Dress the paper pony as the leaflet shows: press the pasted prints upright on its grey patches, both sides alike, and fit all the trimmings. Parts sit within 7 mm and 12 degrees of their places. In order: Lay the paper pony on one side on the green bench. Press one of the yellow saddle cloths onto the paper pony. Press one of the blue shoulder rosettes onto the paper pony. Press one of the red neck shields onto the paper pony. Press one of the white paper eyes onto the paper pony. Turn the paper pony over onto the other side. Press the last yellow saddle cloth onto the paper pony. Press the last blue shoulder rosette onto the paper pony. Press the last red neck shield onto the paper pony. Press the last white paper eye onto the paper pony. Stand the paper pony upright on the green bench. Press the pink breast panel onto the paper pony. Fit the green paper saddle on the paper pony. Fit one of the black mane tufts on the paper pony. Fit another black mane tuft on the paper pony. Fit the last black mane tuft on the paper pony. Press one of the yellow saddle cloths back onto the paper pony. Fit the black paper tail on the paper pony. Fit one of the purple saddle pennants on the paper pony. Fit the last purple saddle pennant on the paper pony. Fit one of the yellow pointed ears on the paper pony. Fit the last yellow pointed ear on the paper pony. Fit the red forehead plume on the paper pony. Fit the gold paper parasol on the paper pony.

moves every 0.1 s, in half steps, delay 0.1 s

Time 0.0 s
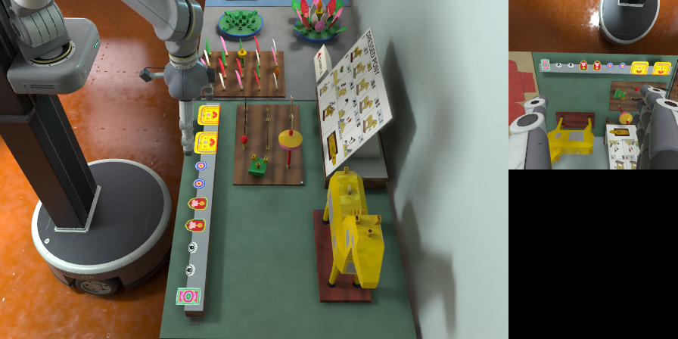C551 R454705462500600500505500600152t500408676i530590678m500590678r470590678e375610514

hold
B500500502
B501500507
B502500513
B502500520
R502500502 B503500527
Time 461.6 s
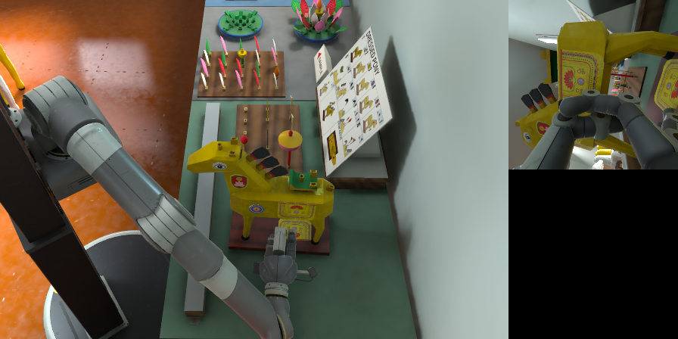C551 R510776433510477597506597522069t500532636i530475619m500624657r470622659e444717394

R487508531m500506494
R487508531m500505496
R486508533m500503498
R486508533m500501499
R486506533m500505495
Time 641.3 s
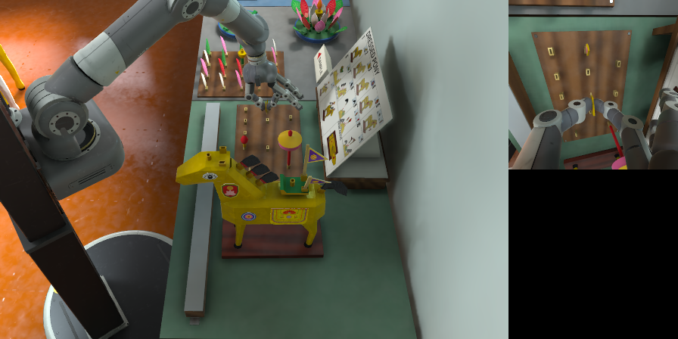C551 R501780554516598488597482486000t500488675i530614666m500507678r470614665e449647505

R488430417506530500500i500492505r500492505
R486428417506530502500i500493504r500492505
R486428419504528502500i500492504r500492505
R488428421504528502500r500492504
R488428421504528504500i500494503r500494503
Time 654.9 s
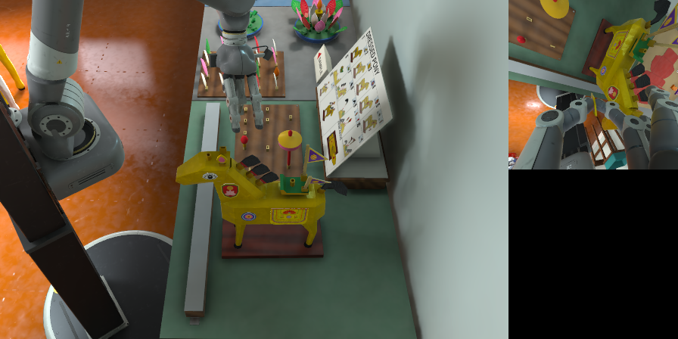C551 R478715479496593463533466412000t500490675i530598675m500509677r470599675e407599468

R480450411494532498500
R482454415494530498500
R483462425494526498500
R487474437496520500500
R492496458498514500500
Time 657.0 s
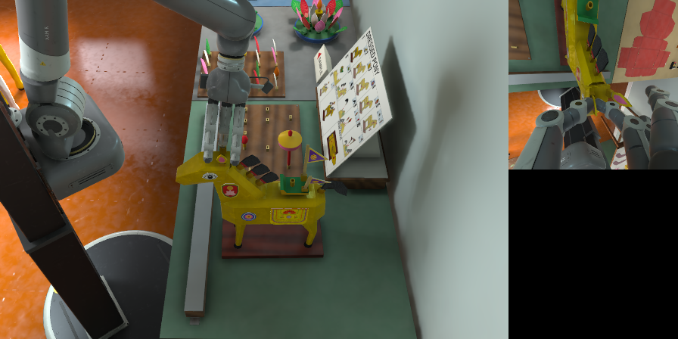C551 R473710451487592463502463407000t500490675i530598675m500509677r470599675e398597462

Rt500514493m500477488r500499500
Rt500505498m500492497
Rt500499500m500501500r500501500
Rt500498500m500502500r500501500
R500502500t500497500m500503500
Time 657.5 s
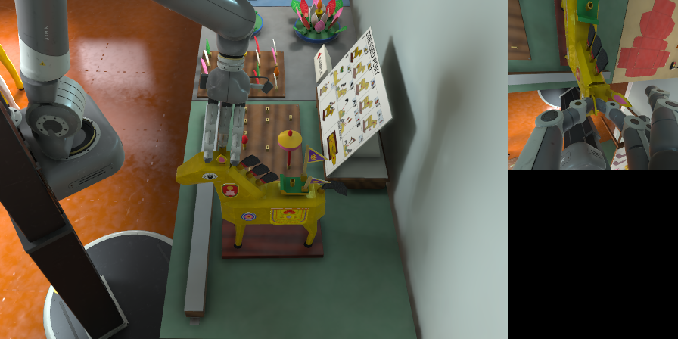C551 R473710451487592463502463407000t500489675i530598675m500511678r470598675e398596462

Rt500496500m500503500
Rt500486500i500513492m500512500r500512492
Rt500482500i500519488m500516500r500519488
Rt500485500i500520487m500513500r500520487
Ri500515489r500514489
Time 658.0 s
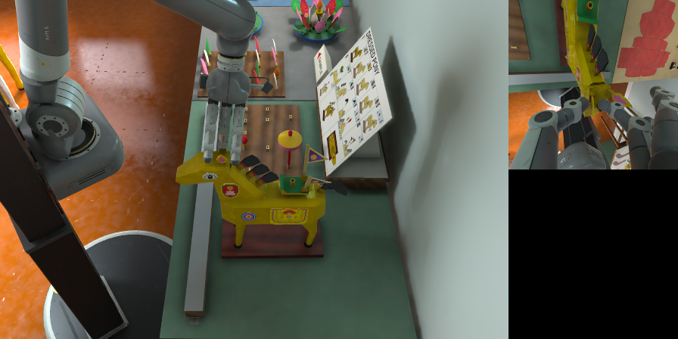C551 R473710451487592463502463407021t500477676i530608669m500522678r470609669e398597462

Ri500509493r500507494
Rr500505496
R500496500r500503497
R500474506i500502498r500504496
R499452516500498500500
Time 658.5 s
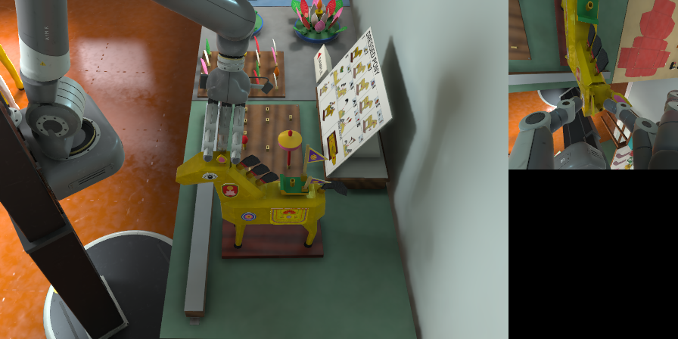C551 R473710451487592463502463407036t500469676i530623658m500529678r470622660e398597462

R502442538502490502500i500501499
R509448560502480504500
R514462583502472506500
R514480597502468508500
R511498601502466510500
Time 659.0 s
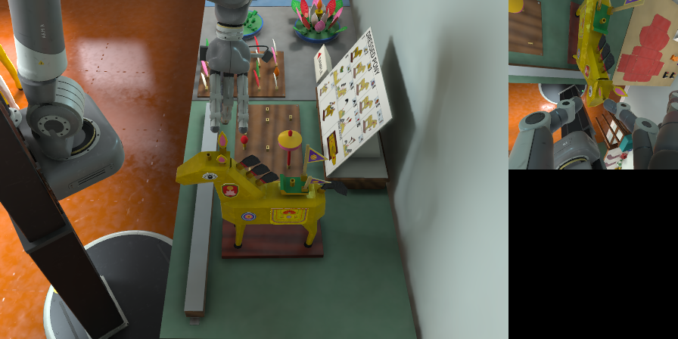C551 R474697464490592463516465408037t500469676i530625657m500529678r470624657e394596463

R510514599501466512500
R508534592501466514500
R508550588501468514500e559518523
R506562582503468512500
R505572574503468512500
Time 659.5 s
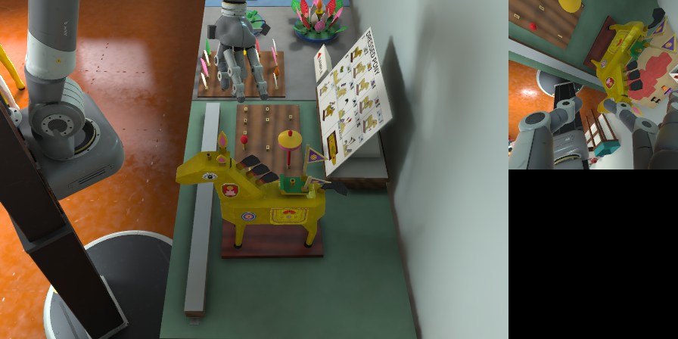C551 R477703490492591460548469418037t500469676i530625657m500529678r470624657e406599470

R503580568504468510500
R503586562506468508500
R503590556506468508500
R504592548506470506500
R506594546508470504500
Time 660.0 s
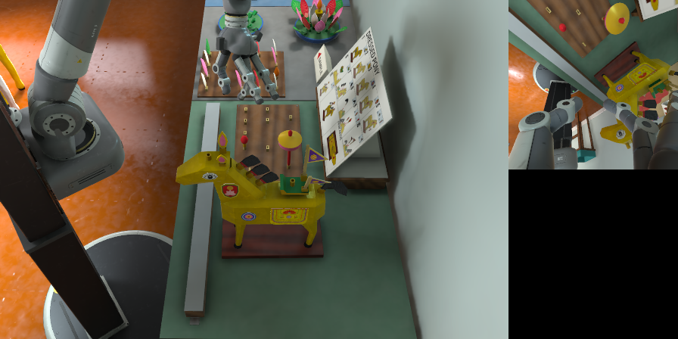C551 R478725509494591460574477437037t500469676i530625657m500529678r470624657e422608479

R504594542508468502500e547538520
R504596540510468500500
R506598536510468500500
R506598534510466500500
R507600532512466499500
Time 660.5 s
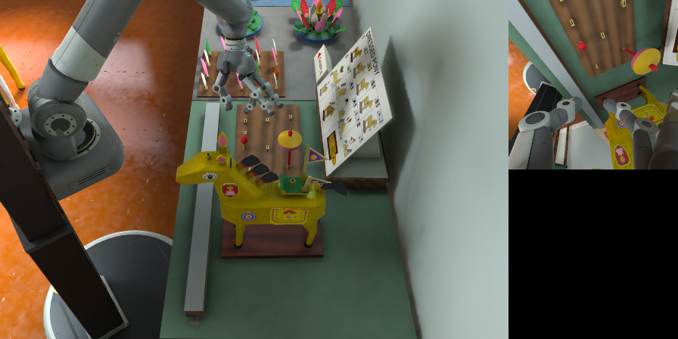C551 R479751521501594465590484460037t500469676i530625657m500529678r470624657e435619487

R509600530514466497500
R509598528514466497500e535546518
R507596526512466497500e535548518
R507594522512468497500
R505586514510478496500
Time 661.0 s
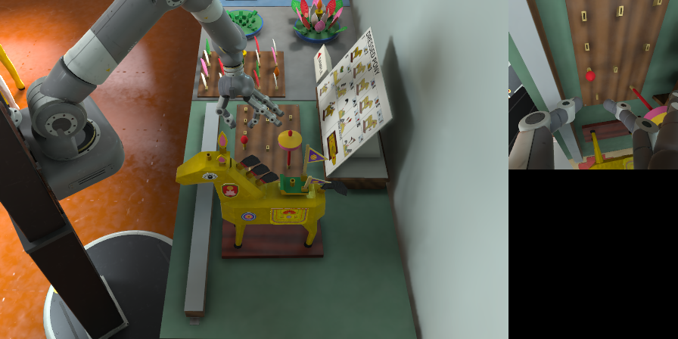C551 R481779530512596476598486490037t500469676i530625657m500529678r470624657e445633494

R504576506508488496500
R502558502506494498500
R502540498
R502518498
hold
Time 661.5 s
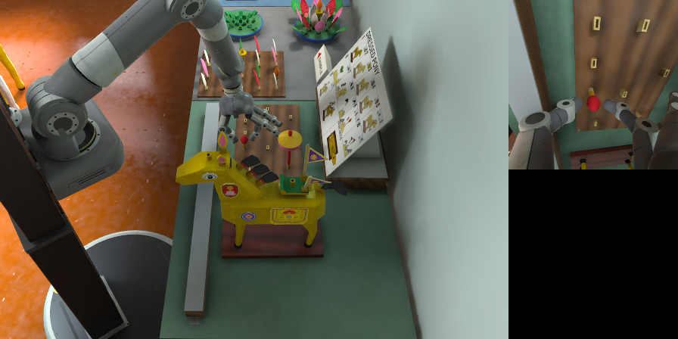C551 R482797532515597483599485501037t500469676i530625657m500529678r470624657e451644500

hold
R500500500
Rt500504500m500496500
Rt500511500m500488500
Rt500511500
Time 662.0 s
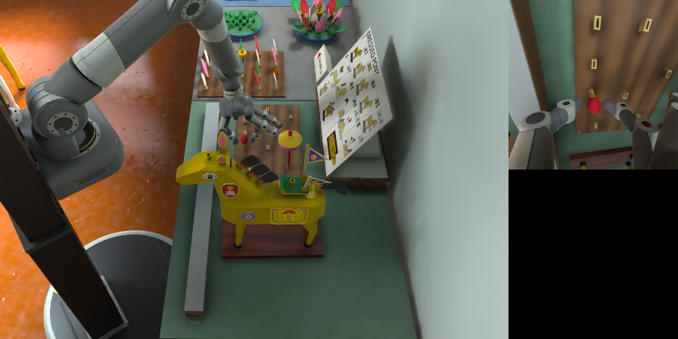C551 R482798532515597483599485501033t500470676i530625657m500527678r470624657e451644500

Rt500502500m500498500
Rt500503499i500496503m500493497r500497503
Rt500507497i500493506m500486494r500493506
R500498500t500510496i500493506m500483493r500493506
R500486500i500492506m500485494r500492506
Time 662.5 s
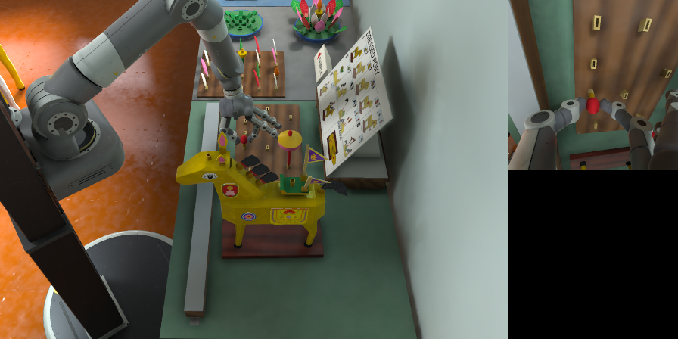C551 R482798532515597483599485501020t500476675i530620661m500520677r470620661e451644500

R500472500t500511496i500492506m500484494r500492506
R500456498i500492506r500492506
R500444496498502500500i500492505r500492505
R497430486496514500500i500492505r500492505e481456471
R493418472492524502500i500492505r500492505
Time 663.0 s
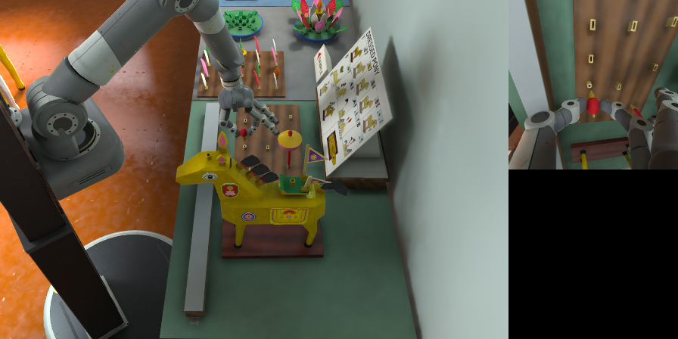C551 R482787532515597483599484499019t500477675i530608670m500520677r470608669e448638497

R492414462490530502500i500492505r500492505
R492414460490534502500
R488414459490534504500
R486414455488534503500
R486414453488536503500e467460470
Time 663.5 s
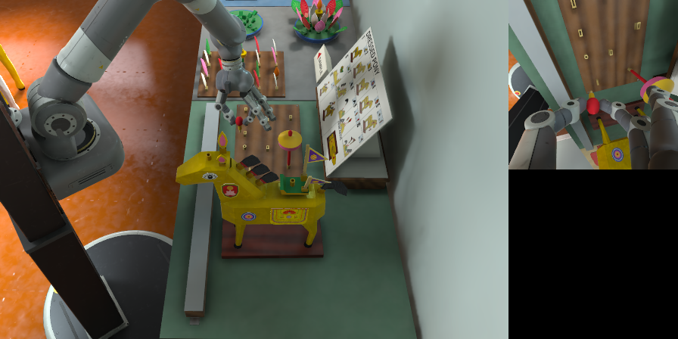C551 R479763521508596471595484472019t500477675i530599675m500520677r470600675e439623488

R484414453488536503500e467462468
R480416451490536504500
R478416451490534504500
R478414449488534505500
R476416445488536505500
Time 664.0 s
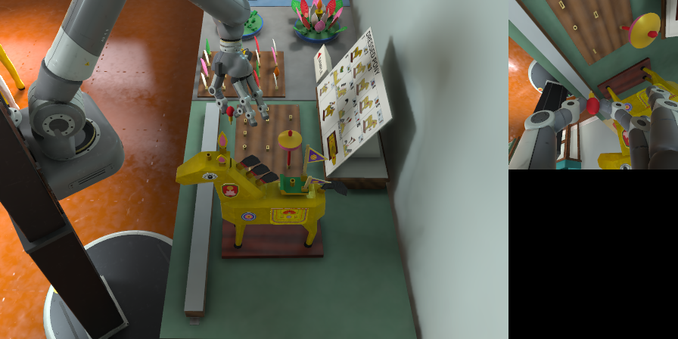C551 R474739507495593463581482444019t500477675i530599675m500520677r470599675e428611480

R477418443490536506500
R475420441492534506500
R473422439492534504500
R471424435492534504500
R471426431494534504500
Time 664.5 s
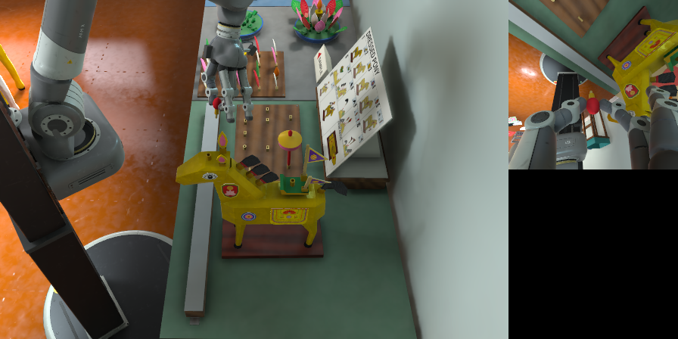C551 R466717491480590460559479422019t500477675i530599675m500520677r470599675e414603472

R473430427494534502500
R476436421496534500500
R478444417500532498500
R482452407502532494500
R490462401504532490500
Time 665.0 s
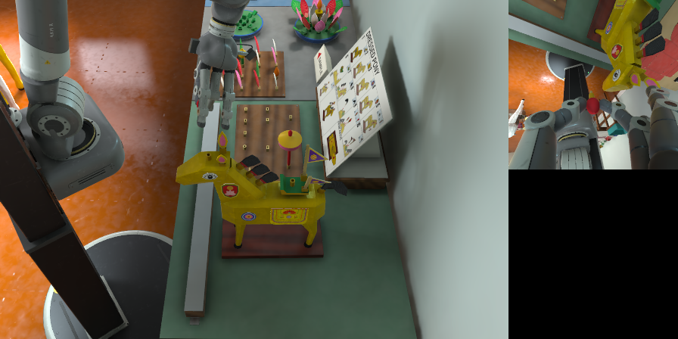C551 R459700470470590468532478408019t500477675i530599675m500520677r470599675e397596464

R502478402507528484500
R514492409509524480500
R520502423509518478500
R521512439509512480500
R516522463505508486500
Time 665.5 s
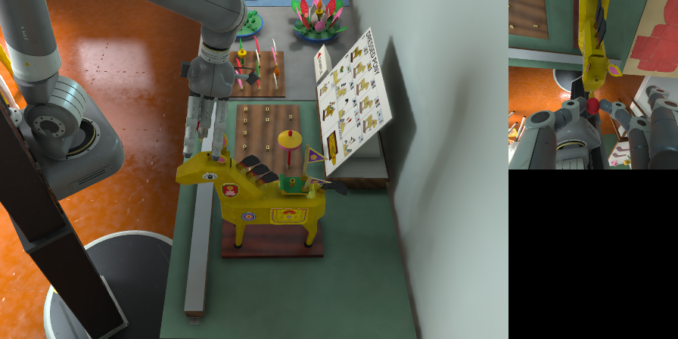C551 R462696447479596482506483402019t500477675i530599675m500520677r470599675e385594459

R509526482
R502518496500500498500
R500506500
hold
hold
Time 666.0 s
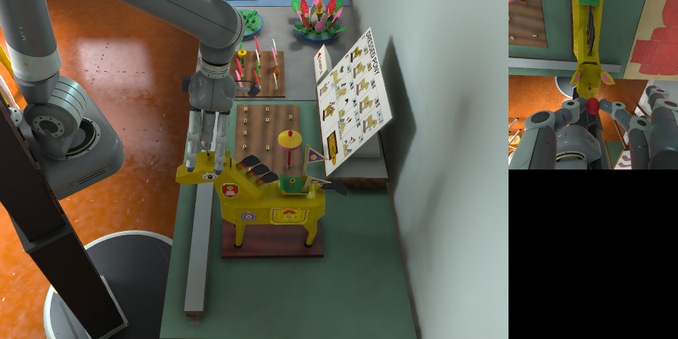C551 R464701443483597485503485401019t500477675i530599675m500520677r470599675e385594458

R504502500502500498500
R506502498506500498500
R504502498
hold
R500508502
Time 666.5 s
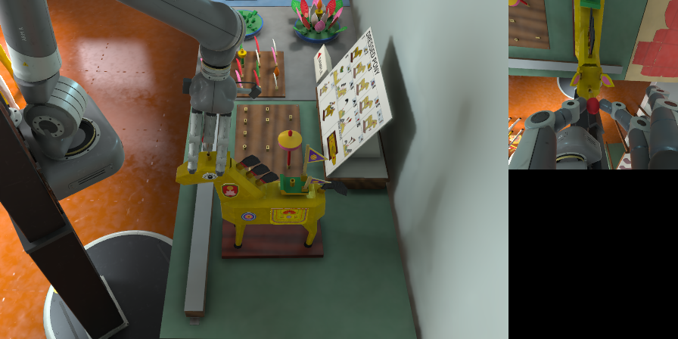C551 R465701443484598487503488401019t500477675i530599675m500520677r470599675e385594458

R498514502
R498518500
R500518500500500498500
R500518500
R500516500
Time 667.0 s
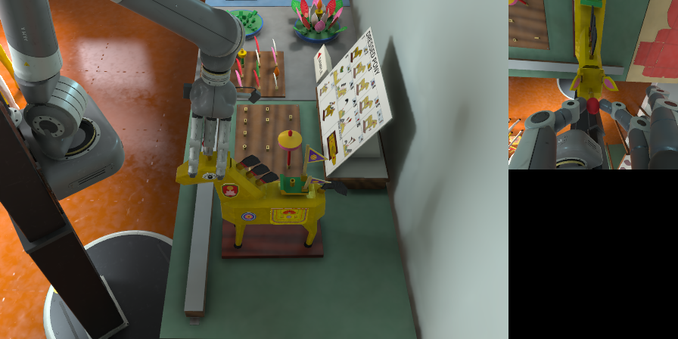C551 R465705443484598487503488401019t500477675i530599675m500520677r470599675e387595458

R500510500
hold
hold
R500500500
hold
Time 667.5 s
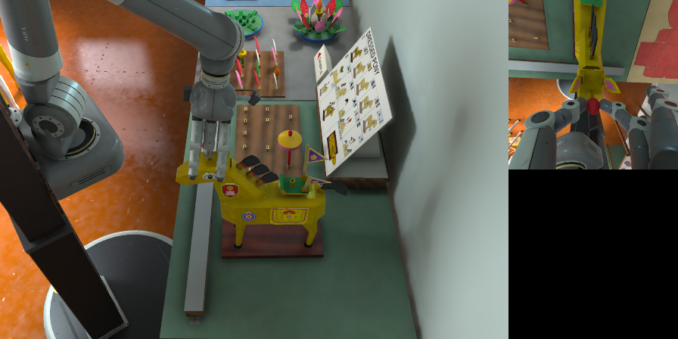C551 R465707443485598487503488401019t500478675i530599675m500520677r470599675e387595458

hold
hold
Rt500506498m500491497
Rt500501500m500498500
Rt500499500m500501500
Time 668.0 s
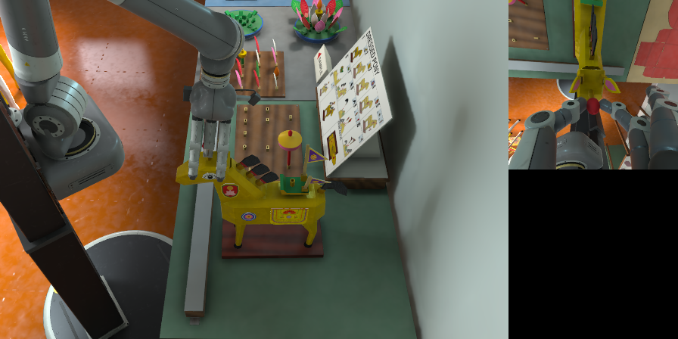C551 R465707443485598487503488401019t500477675i530599675m500520677r470599675e387595458

Rt500497500m500502500
hold
hold
R500490500
R500468500i500508495m500502500r500508495
R508452506500496500500t500499500i500514491r500515491
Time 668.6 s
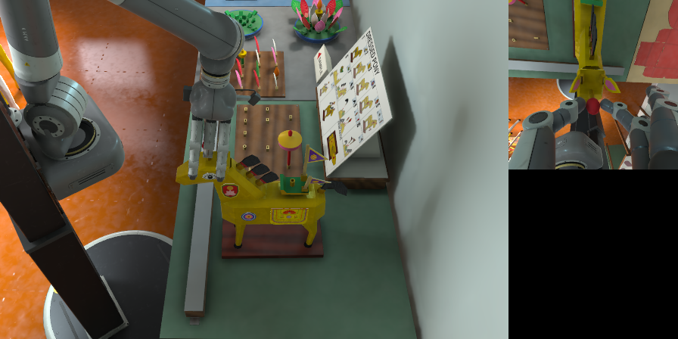C551 R465706443485598487503488401025t500474675i530599675m500523678r470599675e387595458

R523450529500488500500t500498501i500515490r500516490
R542462552500478500500i500515489m500502501r500513490
R555478571500468502500i500513490r500507494
R560494579500464502500m500501500r500505496
R560506583500464502500i500506495
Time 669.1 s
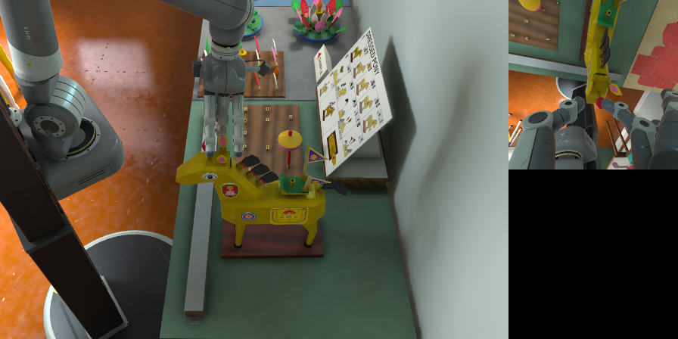C551 R473695453487598485519488403029t500473676i530619662m500525678r470615665e389595459

R558518583500464502500r500506495
R558530581500464504500r500505496
R557540577500464504500r500505496
R553550572500464504500
R549558566500466504500
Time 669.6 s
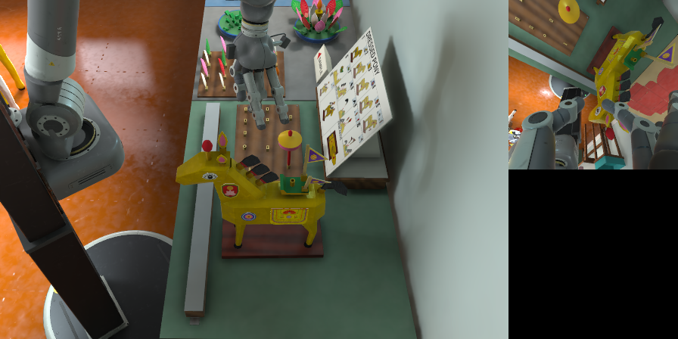C551 R489701475489597480551488415029t500473676i530624657m500525678r470622659e407599464

R547566562500464502500r500502498
R543572556498464500500
R540574552498464500500
R538574548500464500500r500503497e555536519
R538574542500464498500e549536514
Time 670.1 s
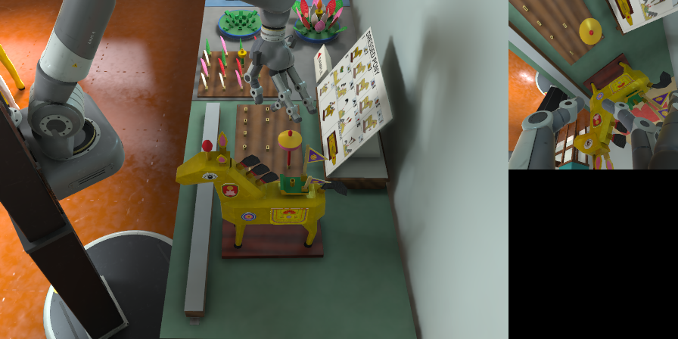C551 R501719492493596475577489437029t500473676i530624657m500525678r470622659e426609472

R534576536500464498500
R532574536502464496500
R533572534502464496500
R531572529500464496500
R529570527500464494500
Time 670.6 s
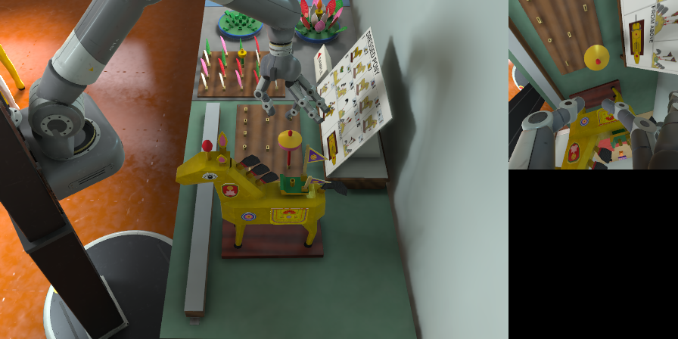C551 R511739503502596474594489467029t500473676i530624657m500525678r470622659e439619478

R527568525502464494500
R525566521502466494500
R521566515502474494500
R514562511502482496500
R506550504502490498500
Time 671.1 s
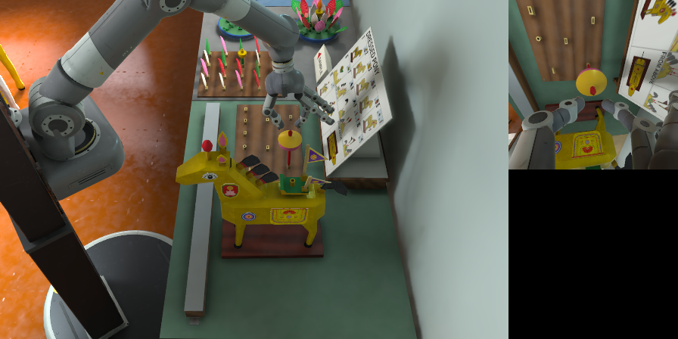C551 R518758510513596476599486497029t500473676i530624657m500525678r470622659e447629482

R502532498502496498500e514514497
R502514498
hold
R500500500
R498500500
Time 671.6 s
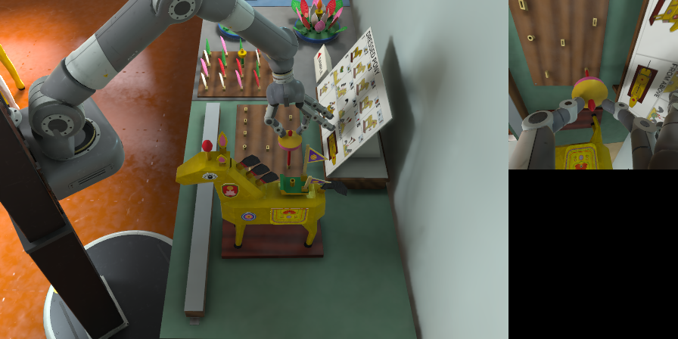C551 R519766510515596478599485502029t500473676i530624657m500525678r470622659e450633483

hold
R500500498
hold
R500500498
hold
hold
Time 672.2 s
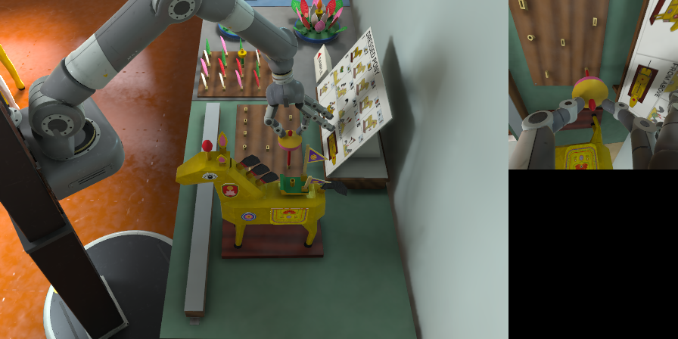C551 R519766510515596478599485502029t500473676i530624657m500525678r470622659e450632483

Rt500502500m500498500r500503497
Rt500505500m500496500
Rm500496500
Rt500505500m500496500r500503497
Rt500505500m500496500
Rt500505500m500496500
Rt500505500m500496500
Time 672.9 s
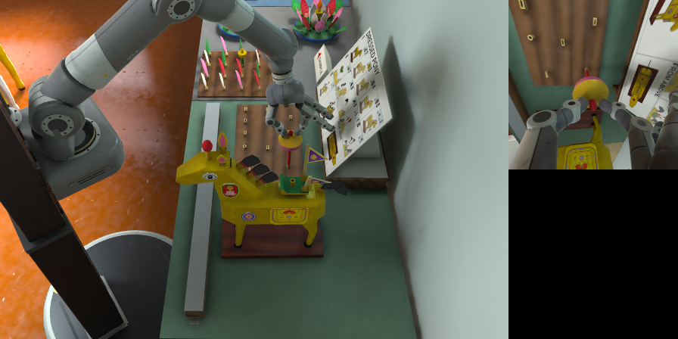C551 R519766510515596478599485502017t500479676i530624657m500520678r470621660e450632482

Rt500505500m500496500
Rt500505500m500501500
Rt500505500m500501500
Rt500505500
Rt500505500
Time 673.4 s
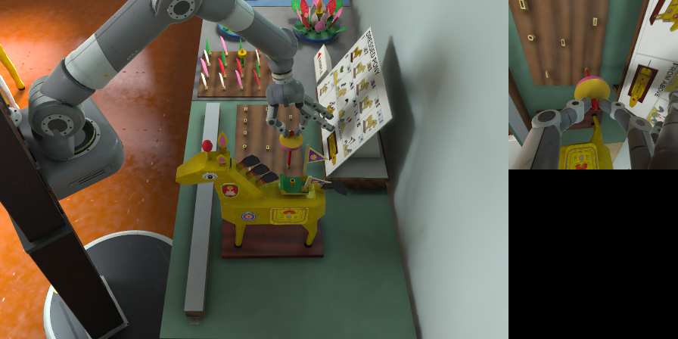C551 R519766510515596478599485502012t500485676i530624657m500520679r470621660e450632482

Rt500506500
Rt500506497i500498501m500489496r500503497
Rt500513493i500493506m500477490r500499500
Rt500519489i500493506m500466484r500496504
R502500498t500519490i500492506r500494505
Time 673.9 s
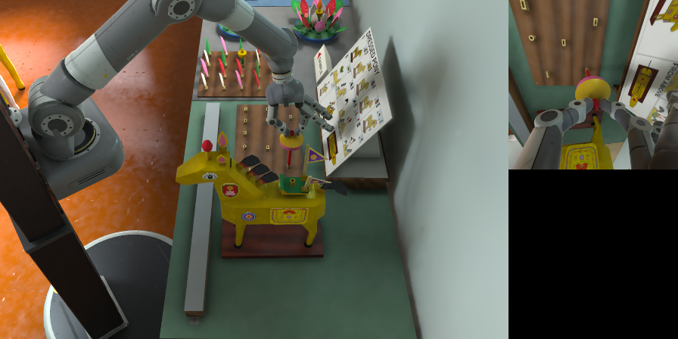C551 R519766510515596478599485502008t500488675i530621660m500520678r470618663e450632482

R502490498i500492506r500494504
R502476500i500492506r500494504
R502454500i500492505r500494504
R500440496498504498500i500492505r500493505
R499436482498514498500t500517492i500492505m500470486r500492505
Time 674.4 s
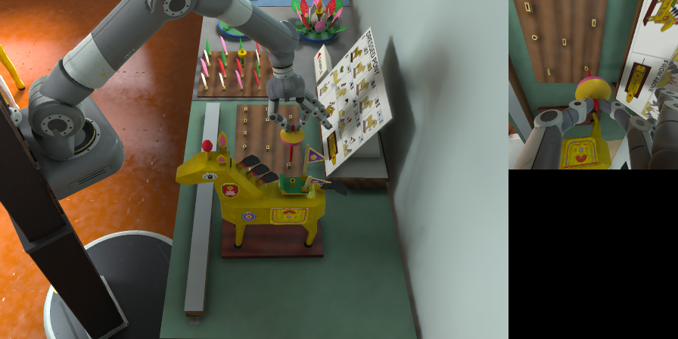C551 R519759510515596478599485502007t500489675i530608669m500519678r470609669e448630481

R495436468500528498500t500513494i500492505m500476490r500496503
R496436460500536498500t500515493i500491504m500473488r500500499
R496436456498538500500t500517492i500494503m500470486r500501499
R496436456498538500500t500518491i500495502m500468485
R496434454498536500500r500496502e481478479
